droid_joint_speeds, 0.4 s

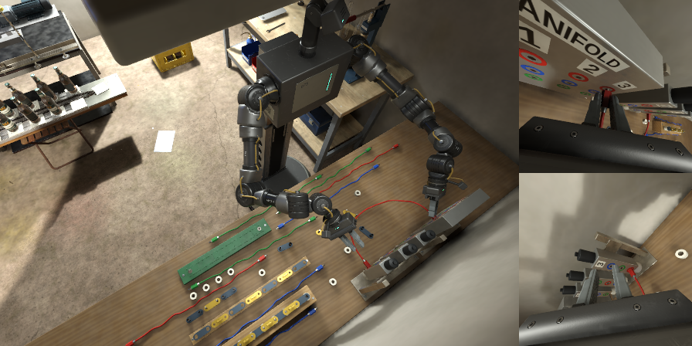R joints 41 28 -23 103 -45 -53 121, 707 -223 1138, 88 23 -42, -17 -66 -73, 25. L joints 64 24 -49 63 -51 -24 107, 778 171 1057, 63 -40 -67, -1 -86 50, 16. Torso joints 851. Base. Camera 716 -666 2145, -39 27 -88, 54 84 1

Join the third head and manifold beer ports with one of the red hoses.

[0.01, -0.01, -0.01, -0.03, 0.02, 0.01, -0.02, 0.77, 0.03, -0.05, -0.02, -0.13, 0.06, 0.03, -0.06, 1.00, -0.001, -0.001, 0.000, 0.001]
